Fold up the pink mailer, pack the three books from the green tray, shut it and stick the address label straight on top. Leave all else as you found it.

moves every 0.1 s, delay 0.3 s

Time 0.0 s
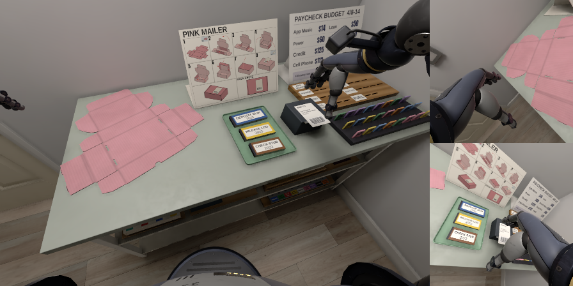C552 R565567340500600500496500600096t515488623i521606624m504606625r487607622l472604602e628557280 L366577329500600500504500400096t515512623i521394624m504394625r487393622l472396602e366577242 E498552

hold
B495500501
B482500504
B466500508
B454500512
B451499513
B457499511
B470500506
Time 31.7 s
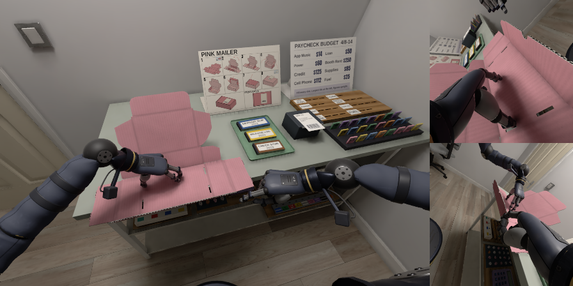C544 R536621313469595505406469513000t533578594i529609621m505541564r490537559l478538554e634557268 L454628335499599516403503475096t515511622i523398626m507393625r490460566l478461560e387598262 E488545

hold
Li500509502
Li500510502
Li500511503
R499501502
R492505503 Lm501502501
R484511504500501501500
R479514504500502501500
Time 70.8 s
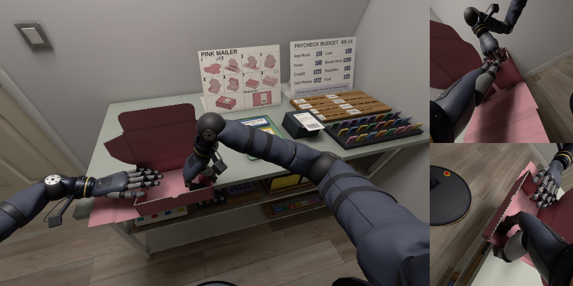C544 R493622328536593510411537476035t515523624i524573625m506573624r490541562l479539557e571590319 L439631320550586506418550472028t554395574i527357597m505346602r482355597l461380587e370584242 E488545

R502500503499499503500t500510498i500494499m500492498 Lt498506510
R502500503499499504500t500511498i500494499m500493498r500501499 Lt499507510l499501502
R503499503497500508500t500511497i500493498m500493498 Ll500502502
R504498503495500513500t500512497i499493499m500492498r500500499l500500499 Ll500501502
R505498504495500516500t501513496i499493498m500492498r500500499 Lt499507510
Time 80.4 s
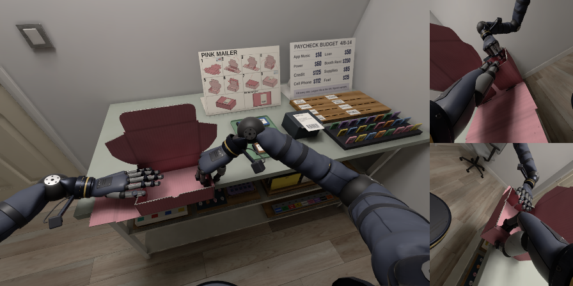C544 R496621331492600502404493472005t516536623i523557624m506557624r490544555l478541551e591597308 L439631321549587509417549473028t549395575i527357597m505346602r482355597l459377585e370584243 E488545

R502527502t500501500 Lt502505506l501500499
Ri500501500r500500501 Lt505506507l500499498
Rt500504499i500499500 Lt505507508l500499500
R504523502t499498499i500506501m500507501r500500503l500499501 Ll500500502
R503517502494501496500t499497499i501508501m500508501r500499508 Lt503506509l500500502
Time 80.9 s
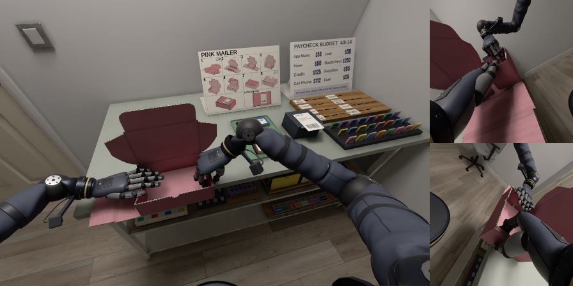C544 R495622330491600504404493472010t516532624i523557624m506557623r490543553l478541551e590597307 L439632320549587506417549472026t548393572i527357597m505346602r482355597l460379585e370584243 E488545

R501510501495501494500t499496499i501508501m500508501r499498514l501498505 Lt502506509l500500501
R499503501496501494500t499497500m500504501r499499516l501499504 Lt500505508l500499500
R498495501497501496500t499495501i500506501m500506501
R499488501497500500500r500501510l500501503 Lt500505508
R500478502497500502500i500504500r500501510 Lt499505508l499502503
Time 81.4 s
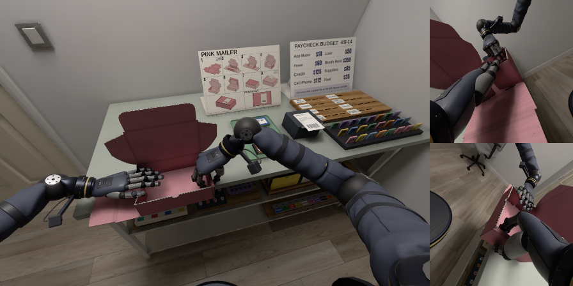C544 R495622330496600503404497472022t516528624i523565625m506565624r490542555l478540553e588597308 L439631320549587506417549472027t551394573i527357597m505346602r482355597l460377584e370584242 E488545

R501467502t500499500r500500502l500500503 Ll499503504
R501468502r500500499
R500482502499500500500r500500496 Lt498504507l500504504
Ll500504504
Rr500500498
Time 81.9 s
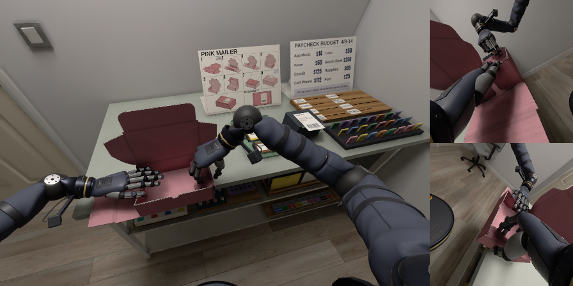C544 R495611329497600500404497473033t515523625i523571625m506571625r490541572l478540558e587593311 L439631320549587506417549473028t551395574i527357597m505346602r482355597l460375583e370584241 E488545

Rl501499501 Ll499501501
R499499501499500502500t500493500i500507500m500506500r500499499 Lt499504506
R499494502498500508500t500490500i500510500m500509500r500499499
R500489502497500512500i500508500m500508500r500499499 Ll500500501
R501487502496500513500e513504491 Lt499503506
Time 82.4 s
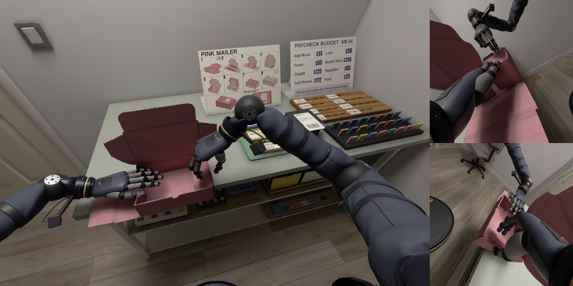C544 R495607329497600499404497473033t515523624i523571625m506571625r490541568l478539559e586591313 L439631320549587506417549473028t550395575i527357597m505346602r482355597l460378586e370584241 E488545

R499494501497500510500 Ll500501501
R494511500498500503500 Ll500503503
R490525499500500496500 Ll500504505
R490528500501500494500 Lt498503505l500502502
R492526501502500493500 Ll500505504
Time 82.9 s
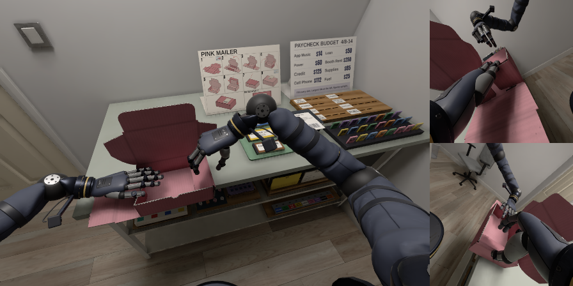C544 R495601329480598495406479474051t515513624i524580625m506580625r490540567l479539560e591592309 L439631320549587507417549473028t550395575i527357597m505346602r482355597l460375583e370584241 E488545

R494524501502500493500 Ll500504504
R495519501502500492500t501503500m500499500 Lt498502505l499501500
R497513501503501489500t501510499i500497500m500496499r500500498l500500499 Lt497502504l499500498
R497507501504501486500t501518497i500493499m500492498r500500497l500500498 Lt497502504l499500498
R496505501504500485500t502524496i499489499m500490498r500500497l501500497 Lt499503504l499500498
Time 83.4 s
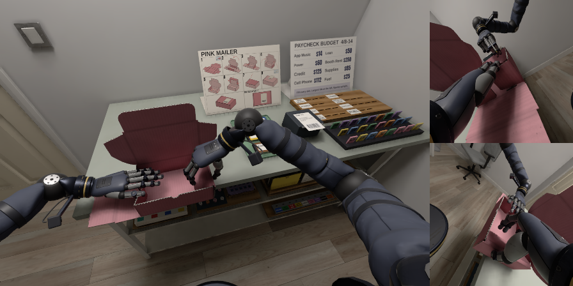C544 R491614328488599497404488473053t514512624i524580625m506580625r490540567l479539560e587596309 L439630320549587508417549474028t550395575i527357597m505346602r482355597l461379587e370584241 E488545

R496506501504500485500m500493498r500500497 Lt498502504l499501498
R496508501504500485500t503532491i499490498m500490497r500500497l501501497 Ll499501498
R497510501504500484500t502528492r500500497 Ll500502500
R497512501503500484500t501527492i500490498m500491498r500500497l500500498 Ll500500499
R497512501503499487500t501528491i500491498m499491498r500500497l500500498 Lt497503507
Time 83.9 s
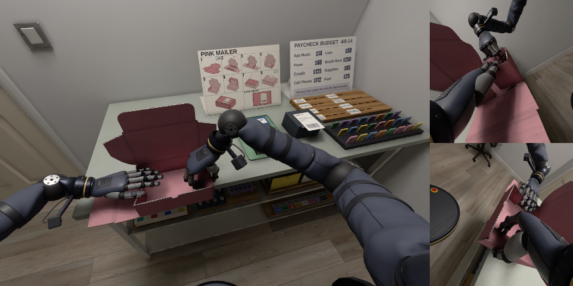C544 R492618328513599504404513474035t515520624i523570624m506571623r490540563l479539557e579592315 L439631320549587508417549473028t550394574i527357597m505346602r482355597l460376585e369584241 E488545

R497509501501499493500t502528490l500500498
R498506501t502529490i499494499m500494500r500501497l500501498
R498506501t501524492i500497500m500497500 Lt497504507
R497505501t502526490i499496499m500496499l500501499 Lt498504508l500500501
R497504501499500502500t502526490i500496499m500497499r500501499l500501499 Lt497504508
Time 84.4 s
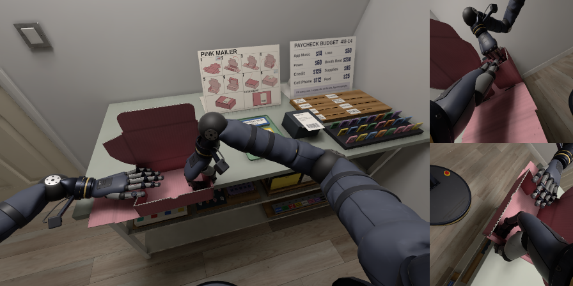C544 R494622329536593510411537476014t516530622i523559622m506559621r490540559l479540553e572588319 L439631320549587506417549473027t551394573i527357597m505346602r482355597l460378583e370584242 E488545

R498502501499500503500t502529488i499493498m500493498 Lt498505508l500500502
R499502501499499504500t502527489r500501499l500501499 Lt498505508l500501502
R499501501498499506500t502527488i499491497m499491497r499501499
R501500501496500510500
R503500502495500515500m500490496r500501499 Ll500502502
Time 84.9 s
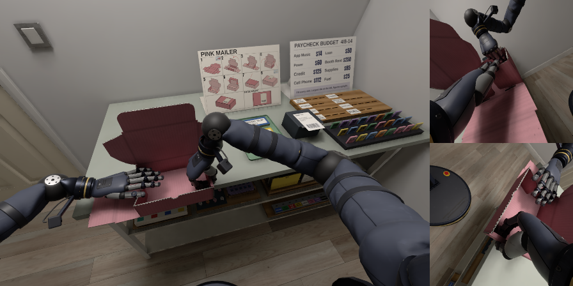C544 R495622329534594510410535476006t515536622i522557622m506557621r490541557l478541551e574588318 L439631320549587506417549473027t551394573i527357597m505346602r482355597l460376583e369584242 E488545

R504499503495500517500t503527488i498489496m500488495 Ll500503504
R504498502496500514500i498487496m500487494r500501500 Lt498505508
R503499502497500508500t502526489i498486495 Ll500501502
Ll500501502
R502500503 Lt498504508
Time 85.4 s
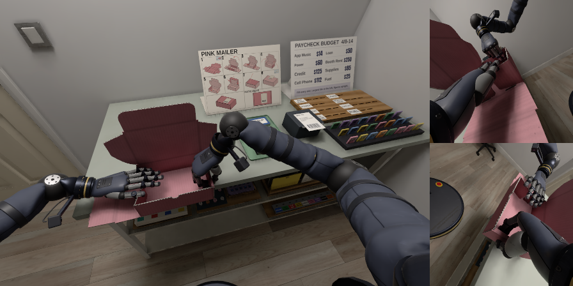C544 R496621329514599504405514474004t515538622i523558624m506557623r490543555l478542551e583592313 L439631320549587506417549472028t551394574i527357597m505346602r482355597l460378585e370584241 E488545

Rm498486492 L500516499l500501501
hold
R501501503499501499500t501522490i499489495m498488493 Lt498504507
R500500503500501496500t501517494i499492497m499490495 Lt499505507
R500499503502501492500t500513495i499493497m500491495 Lt500505507
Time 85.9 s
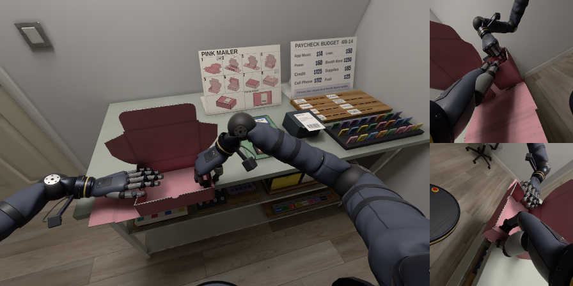C544 R497621329507600503404508473003t515539623i523558625m507557624r490544556l478542551e586593311 L439631320549587506417549473028t550395575i527357597m505346602r482355597l460377585e370584241 E488545

R499499502502501490500t500510497m500492496 Ll499500501
R499501502502500491500t499507497m500492496
R501507502501500495500t499507498i499493498
R502513502t499506498i499494498 Ll499501502
R503517503i499495498m500494497 Lt500504506l500502502
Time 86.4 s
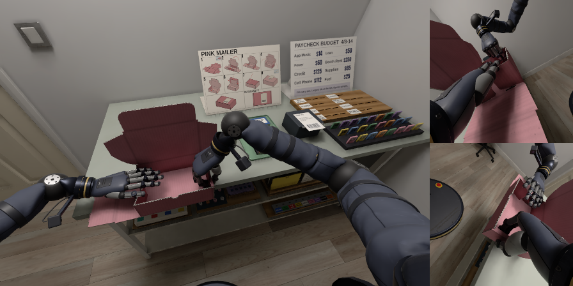C544 R497620329517598505405518474005t515539623i523559625m506559624r490543556l478542551e583591314 L439631320550587506417549472028t551395574i527357597m505346602r482355597l460377585e370584241 E488545

R504520504i499497499m500496499 Lt500504506l500503503
R506522504t502511496i500499500m500499501
R507524504
R507523504t502512496 Lt501504505l500502502
R507523503t501508498r500500502 Ll500501501
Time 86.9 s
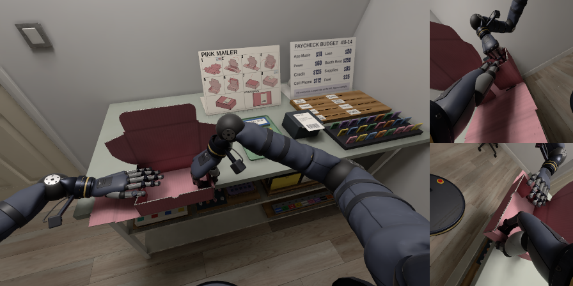C544 R496623330520598507406521474005t514535624i523556623m506555622r490543554l478542550e581592315 L439631320549587507417549473028t550395575i527357597m505346602r482355597l460376584e370584242 E488545

R504523502t500502500r500500501 Lt501503505
R503523502t499500500i500501500m500501500
R504521502t499501499r500500502 Lt501503504
R505517502t500503499i500501500 Ll500501500
Ll500501500
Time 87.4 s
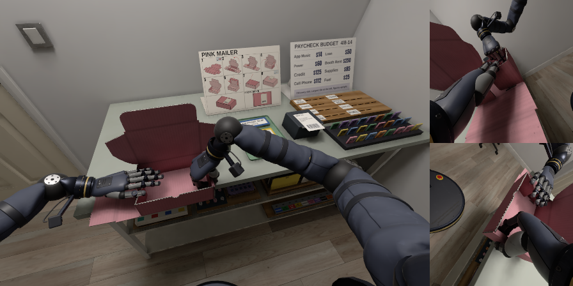C544 R496625330521597510406523474008t515532625i523556624m506555623r490542549l478542550e580592315 L439631321549587508417549473028t549395575i527357597m505346602r482355597l460377586e370584242 E488545

R507512503496502503500t501499499i500506500m500506500r500500505l500500501 Lt500502504l500501500
R506504503494501508500t501498499i500508501m500508501r500500513l501499503 Lt499502504l500501500
R506495503493501513500i500508501m500508502r500500518l501497504 Ll499500499
R506490504493502516500t501500499i501505501m500505502r499501520l501499504 Lt500503505l499500498
R504488504493502515500t501496500i501506501m500507501r499501519l500499502 Lt500503505l499499497
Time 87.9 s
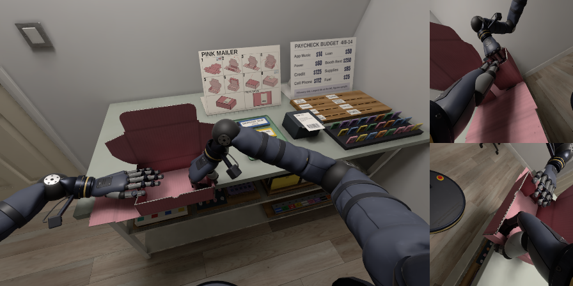C544 R495626329521597509406523474015t514528625i523558624m506558623r490542547l478542551e580593315 L439631320549587508417549473028t549394574i527357597m505346602r482355597l460377585e370584242 E488545

R503485504494501511500i500505501r499501514l500500502 Ll499499497
R502479503496500507500r499501510 Lt500503505l499499496
R501468502r500498499l501500502 Lt500503505l499499497
R499467502i500501500r501497495 Ll499499496
R498480502r501498492l501500502 L498516499t501504505l499499496
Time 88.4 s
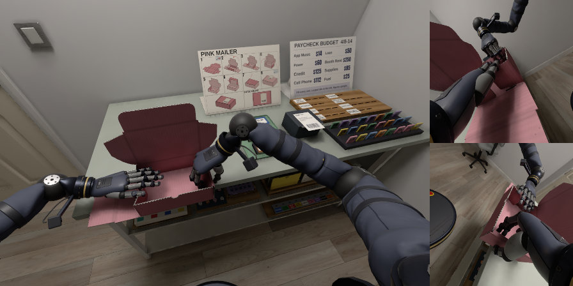C544 R495619329499600501404500473031t515524624i524569625m506570625r490542571l478539556e587594310 L439631320549587508417549473027t550394574i527357597m505346602r482355597l460375583e370584241 E488545

R499495502r501498496 L499516499l499499496
Rr500500498l500500502 Lt501504506l499499496
Rr500500499 Lt502505506l499499496
Ll499499496
Lt501504506l499499496
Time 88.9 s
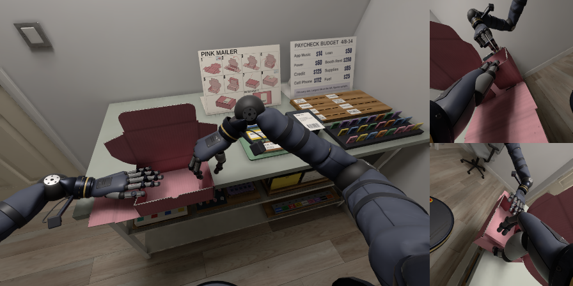C544 R495607329497600499404496473033t515522624i523571626m506571625r490540567l479539558e587590313 L439631320549587507417549473027t550394573i527357597m505346602r482355597l459373580e370584241 E488545

Lt501504507l499499497
Ll499500497
Lt499504507l499500498
Rt500498500i500502499m500503500 Ll499500498
R500496502499500504500t500491500i500509499m500510500 Ll499500498
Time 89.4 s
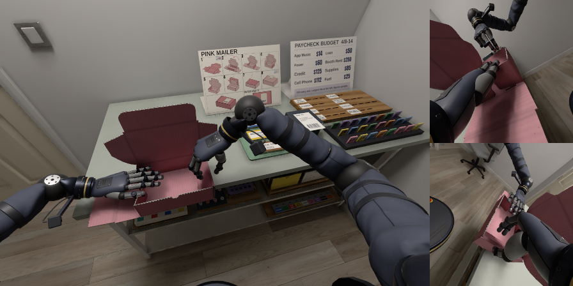C544 R495607329497600499404496473033t515522624i523571626m506571625r490540567l479539559e587590313 L439631320549587506417549473027t551394573i527357597m505346602r482355597l459372578e370584241 E488545

R501490502497501510500i500509500 Ll499500498
R502488501496501513500 Ll499500498
R502488502496500513500 Ll499500498
R498500501 Ll499500498
R492518500500500499500 Ll499500498
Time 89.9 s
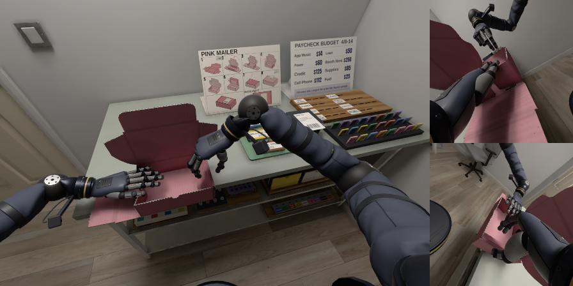C544 R495605329492600498404492473044t515517624i523576625m506577625r490540567l479539559e589591311 L439631320549587506417549473027t550394573i527357597m505346602r482355597l459372578e370584241 E488545

R489527499501500495500 Ll499501498
R491527500502500493500 Lt499505507
R494525500502500493500 Ll499500498
R495522501502500493500t500502500i500498500m500499500 Ll500504504
R496517501502500490500t500504500r500500499 Lt499504508l500503504
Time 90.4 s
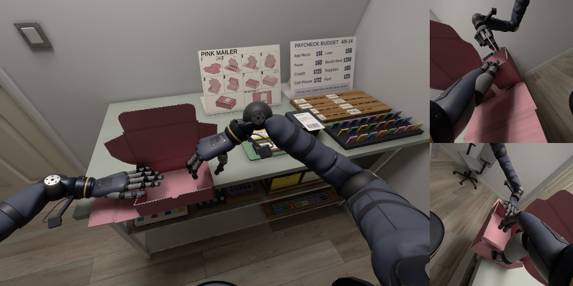C544 R493607328482598495405481474052t515513624i523580625m506581625r490540567l479539559e590594308 L439631320549587506417549473027t550394573i527357597m505346602r482355597l459371577e370584241 E488545

R497510501503500487500t500501500i500499500 Ll501503505
R498506501504500486500t500504500i500499500m500499500 Ll501502504
R497505501504500486500t500511499i500495499m500495499r500501498l500500498 Lt497504508
R498506502504500485500t501521497i499490499m500491498r500500497 Lt496504508l500502504
R499508502504500484500t502531492i499486497m500486496r500500497l501500497 Lt497504508l500502503
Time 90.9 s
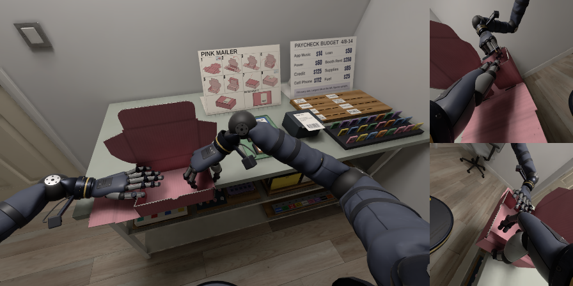C544 R492617327499600499404499474049t515515624i523579625m506580625r490540566l479539559e584594311 L439631319549587506417549472028t553395574i527357597m505346602r482355597l459375579e370584241 E488545

R499510502504500484500t503531491i499488498m500488497r500500497 Lt498505508l500502503
R498511501504500485500i499489498m500490498r500500497l501501498 Ll500502503
R497511500503500489500t502526491i499490498m500492499r500500497l501501498
R497508500t502525491r500500497l500500498 Lt498504507l500502503
R498506501t502527490i500493498m500495499l500500498 Lt499505507
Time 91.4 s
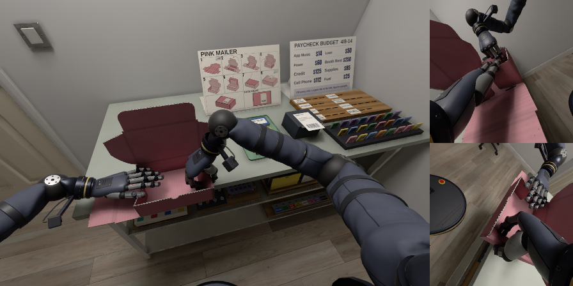C544 R493620328524597507406525475027t515526623i523568624m506568622r490540563l479539557e575589318 L439631320549587506417549473028t552395574i527357597m505346602r482355597l460376583e369584241 E488545

R499505501t503525491i500495499m500495499r500501497l500500498 Ll500501502
R498504501499500501500t503526490i500494499m500494498l500501498e504499499 L498516500l501502503
R498503500498499503500l500501498 Lt499504507
R499502501498499504500t503526489i499492498m499492497r499501499
R500502501498500504500t503526489i499491497m499491497l500501499 Lt498503507
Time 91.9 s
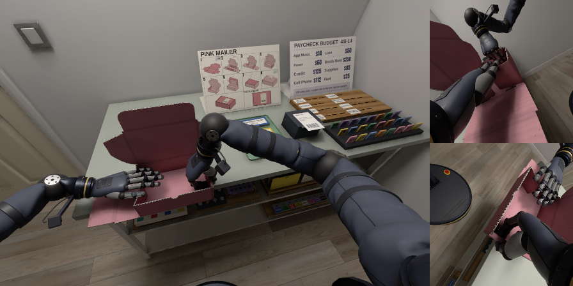C544 R495622329536593511410538477007t515535621i522557622m506558621r490540558l479540553e573588319 L439631320549587506417549473028t551395574i527357597m505346602r482355597l460376584e369584241 E488545

R501501501497500507500t503527489i499490497m499489496r499501499
R503500502496500512500i499489496m499488495r500502499 Lt499504506
R505499502495500516500t503527488i498488496m499487494 Ll499502502
R506499502495500517500i498486495m500486493 Lt499505506
R505499503496500512500i498484494m500484492 Lt500505507
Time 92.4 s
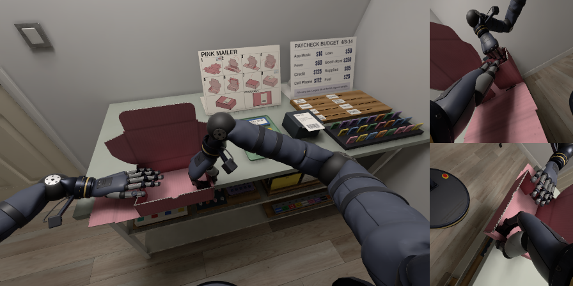C544 R496622329529595508408530475005t515538622i523557623m506558622r490542556l478542551e578589317 L439631320549587506417549473028t551395575i527357597m505346602r482355597l461377585e370584242 E488545

R504500503498500506500 Lt500504507
Lt500504507
L501516499t499504507
hold
hold
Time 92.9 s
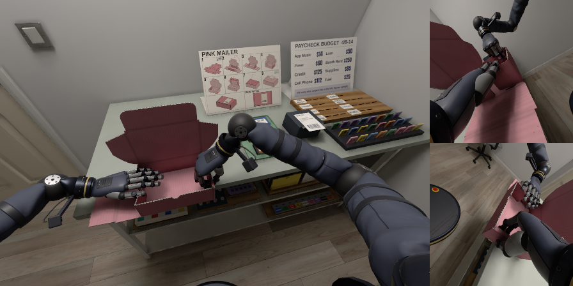C544 R497621329508600503404508473003t515539622i524558625m505557623r490544556l478542551e587592311 L439631320549587506417549473028t550395574i527357597m505346602r482355597l460378585e370584242 E488545

R502500503500501498500t502521491i497488495m502487493 L500516499l500501502
R502498503501501494500t501517494i497490496m502489494
R502502503501501494500t501513496i497492497m501490495
R503509503t500510497i498492497m500491495
R503514503t500509497 Ll501504505
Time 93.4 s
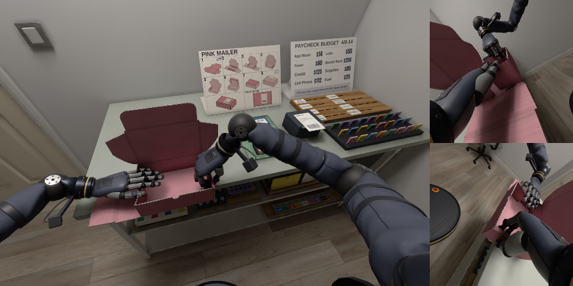C544 R497621329507600503404508473003t515539622i525558625m503557623r490544556l478542551e587592311 L439631320549587507417549473027t550394574i527357597m505346602r482355597l460377585e370584242 E488545

R504519504t500508497m500492496 Ll501505505
R505523504t501511496i499494498m499497500 Ll501505505
R507526504i499496499
R508527504t501512496 Lt501504506l499500499
Rt500512496r500500502 Ll499499499
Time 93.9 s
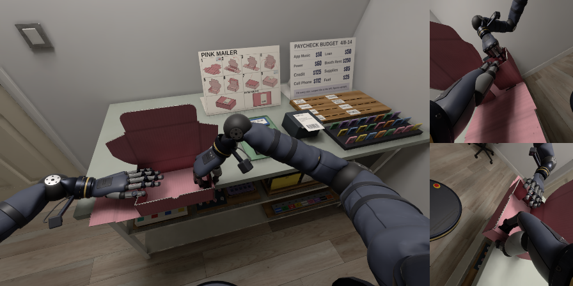C544 R497622329512599505404513474004t515538623i524557624m507557622r490544555l478542551e585592313 L439631320549587507417549473028t549394575i527357597m505346602r482355597l460377585e370584242 E488545

R507527503t500506499i500499500m500499500r500500501
R504527502t500501500i500501500m500501500
R503526502t500500499i500502500m500502500r500500501 Ll500499500
Rt500502499m500501500r500501504 Lt502505506
Ll500501501
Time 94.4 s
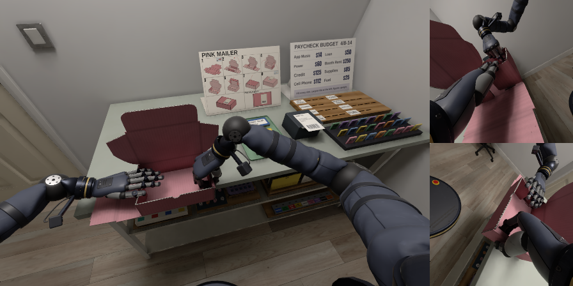C544 R497623330513599508405514473005t516535624i523556624m506555623r490543552l478542551e585593314 L439632320549587506417549472027t548394574i527357597m505346602r482355597l460378586e371585243 E488545

Rt500505499i500501500m500501500 Ll500501501
R508514503494502503500t500500499i501507501m500507501r499501509l500499502 Lt502504506
R508505503493502507500t500499499i501508501m501509502r499501513l500499503 Ll500502502
R507498503493502510500t500499499i500507501m501508502r499499519l501498506 Lt501504507
R505493503493502510500t500501499i500502500m500503501r499499518l501499504
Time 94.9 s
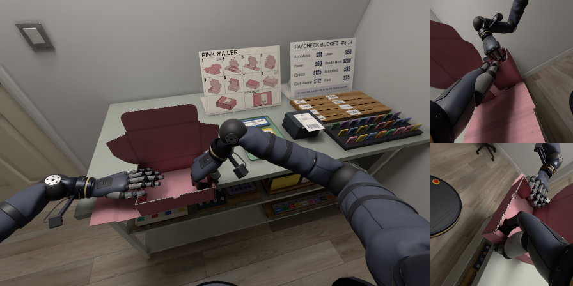C544 R495625329514599508405516473014t515528625i523558624m506557623r491542548l478542551e584593313 L439631320549587507417549473027t548394574i527357597m505346602r482355597l460376584e371584242 E488545

R503489504494501509500t500495500i500506500m500506500r500498515l500500503
R501485504495501507500m500505500r500501513l500500502 Ll499501502
R499476503497500505500r500502508
R499465502r500500501 L498516499l499502502
R500471501r500499496l501500501 L498516499t500505507l499502502
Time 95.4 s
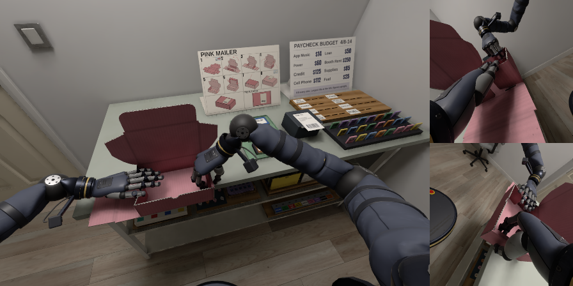C544 R496620329501600502404501473024t515527624i524566625m506567625r490540567l478540557e588593310 L439631320549587506417549472027t550394574i527357597m505346602r482355597l461377585e370584242 E488545

R499488502r500499495 Ll499503503
R500499502
Rr500500498l500499501 Lt500503505
Rt500498500i500502500m500502500r500500498
R496505501498501503500t500491500i500509500m500510500r500500498 Ll499501500
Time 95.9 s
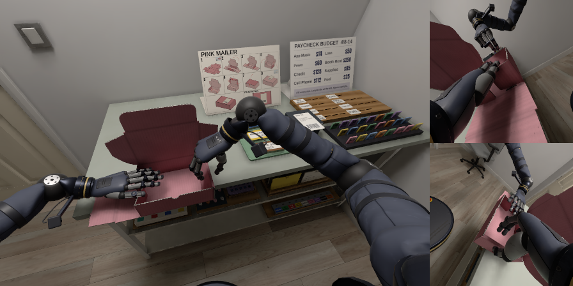C544 R496607328496600500404496473033t515523624i524571625m506571625r490541570l479540559e588589313 L439631320549587508417549473028t550395575i527357597m505346602r482355597l460377585e370584241 E488545

R492509500497501509500r500500498 Ll499501500
R491514499498501509500 Lt501503505l499501499
R492517499499501504500 Ll499501499
R493518500500500499500 Lt502504505l499500498
R495518501501500495500t500502500 L499518499t500504505l499499497
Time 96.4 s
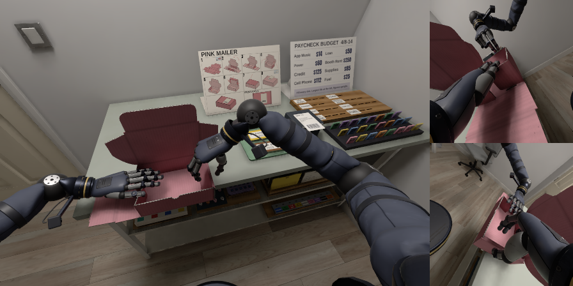C544 R494608328490599498404490474047t515516624i524578625m506578625r490541567l478539560e589592311 L439631320549587508417549474028t550395575i527357597m505346602r482355597l460378586e370584241 E488545

R496515501502500492500t500504500i500499500 Ll499499496
R497509501503500488500t500510500i499496500m500496500r500500498l500500499 Lt504505506l499499497
R497506502503500486500t501517498i499492500m500493499r500500497l501500497 Lt503505506l499499496
R497505502503500485500t501521496i499491499m500491498r500500497 Ll499499497
R497507501504500485500t501524495i499491499m500491498r500500497l501501497 Lt502506507
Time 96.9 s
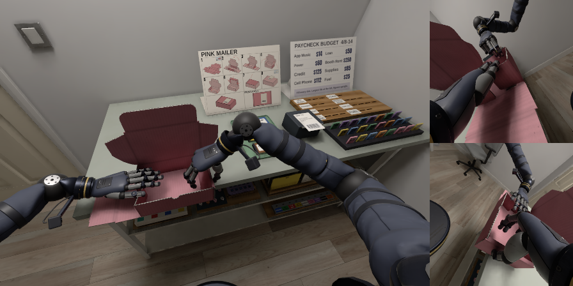C544 R492617327493600499403493475050t515515624i524580625m506581625r490541567l478539560e587595309 L439631320549587508417549473027t550394574i527357597m505346602r482355597l460376584e370584241 E488545

R497509501504500485500t502527492i499491498m500492498r500500497l501501497 Ll500501501
R497510501504500484500t501520494i500496499m500497499r500500497 Lt502506508l500501502
R497512501504500484500t500516497i500496500m500497500r500500497l500500498 Ll500502503
R497511501502500488500t501523493i500493499m500494499r500500497l500500498 L498515500t502505508
R498508501t502528491i500491498m499491498l500500498 Lt501505508l500502504
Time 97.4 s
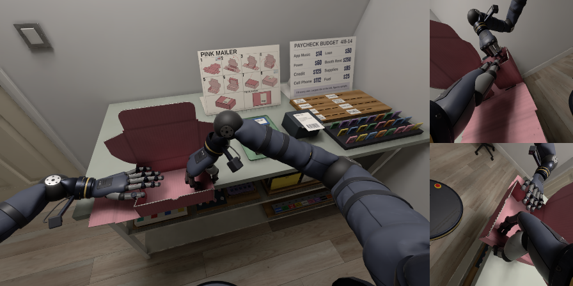C544 R493619327520598506405521476029t516525623i522568624m506569623r490541562l479540556e578590316 L439632320549587506417549472028t553395573i527357597m505346602r482355597l459374579e370584241 E488545

R499506501t503531488i499489497m499489497r500501497l500501498 Lt499504508l500502504
R499506500t502528490i499492498m500493498 Lt496504507
R497504500499499501500t503526489i499494498m500495499 Lt497504507l500503504
R497502500499499502500t503527489i500493498m500495499r500501499l500501499
R498502500499500504500t503528488i500492498m500494499 Ll500502504
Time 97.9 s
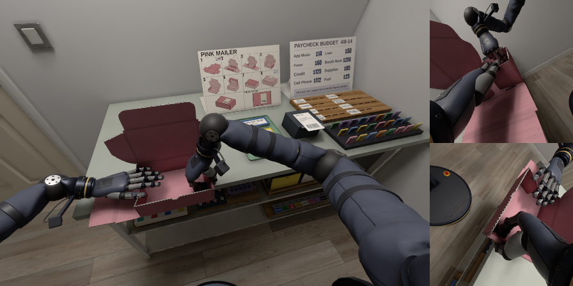C544 R495622328536593509410538477012t516533622i522560623m506560621r490541558l479540552e573588319 L439631320549587506417549472029t553395574i527357597m505346602r482355597l460375581e369584242 E488545

R499501501499500504500m500493498r499501499 Ll500503504
R500501501497500507500t504528488i499491497m500492497r499501499
R502500501496499512500m499491496 Lt499504506l501503504
R504499501495499516500i498490496 Ll501502503
R505499501495500517500t503525489m499490495 Lt498504506
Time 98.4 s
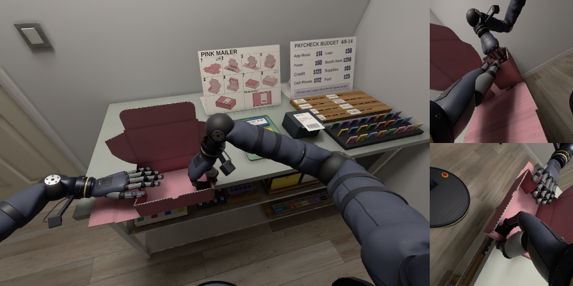C544 R496622328532594509409533477005t515537622i523557623m506558622r490542556l478542551e576588318 L439631320549587507417549473028t551395575i527357597m505346602r482355597l459376583e370584241 E488545

R504499502496500512500i498488495m500489494 Lt498503506l501504504
R503500503498501506500t503527488i498485495m500487494
R502501503499501502500t503527487m499486494
L501516499t499504506l500502502
Ri497485494m499486493 Ll500501502
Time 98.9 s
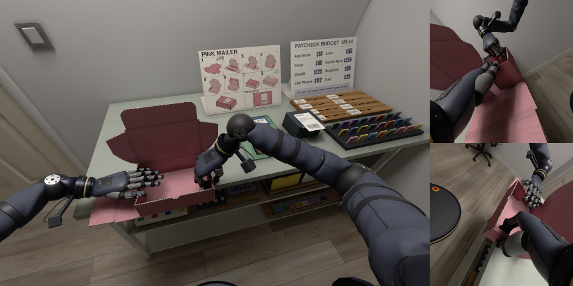C544 R497621328509600503404509474004t516539622i523558624m506558623r489544556l478542551e587592311 L439631320549587507417549473028t550395574i527357597m505346602r482355597l460377585e370584241 E488545

hold
L500516498t499503506
R502500503500501498500t503522490i498489495m499489494 Ll500502503
R501499502501501493500t502518493i499491497m499491496 Ll500502502
R500501502502501491500t502514495i499492497m499492496 Lt499503505l500501501
